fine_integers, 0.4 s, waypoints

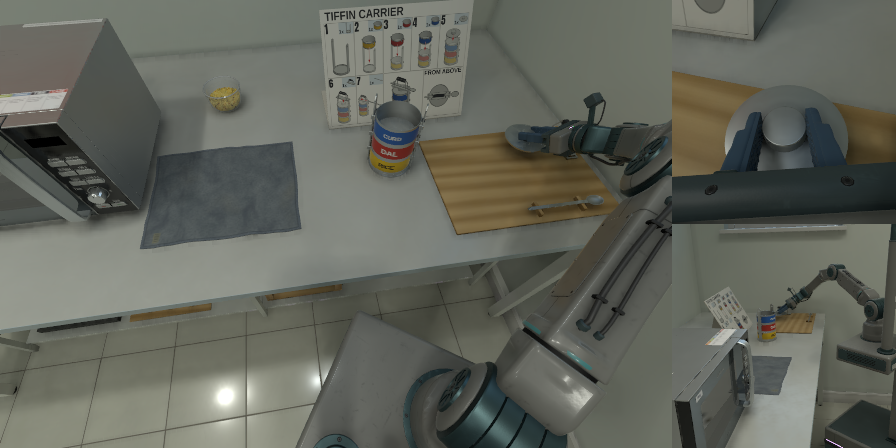R 804 -16 66, 50 68 -54, 81 -59 0, 36. Base. Camera -14 180 649, 48 23 -85, 43 -90 0
80392,-1557,6619,-21721,-10986,-11828,3640,0,0,0

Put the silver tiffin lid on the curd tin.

77721,2711,14101,-20390,-12512,-11116,2858,0,2,2
